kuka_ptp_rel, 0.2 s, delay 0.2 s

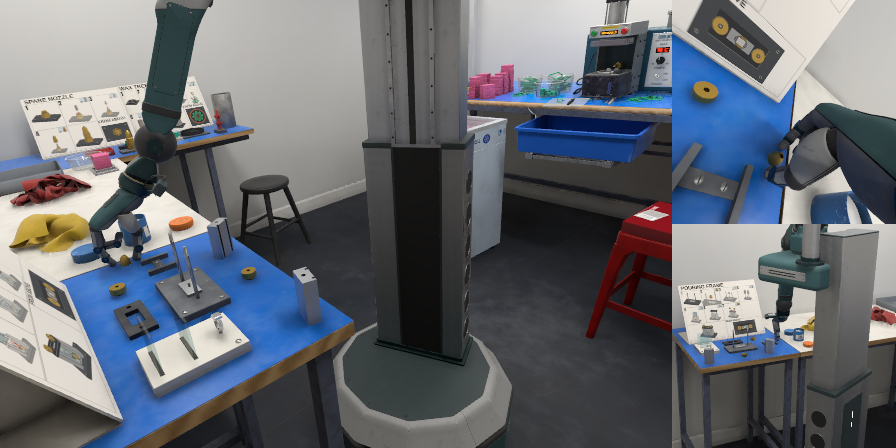R joints 43 104 53 -13 -3, 516 -409 815, -2 -2 -100, 75 -66 0, 17, tips 15 24 124, 15 69 126, 6 43 74. Torso joints 965. Base. Camera 969 345 1164, -80 -46 -39, -46 88 -10

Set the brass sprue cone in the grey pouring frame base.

GRIP(8.6)
SET_thumb({thumb_x 0.2, thumb_y 4.9, thumb_z 0.0})
SET_index({index_x 0.1, index_y -6.6, index_z -0.2})
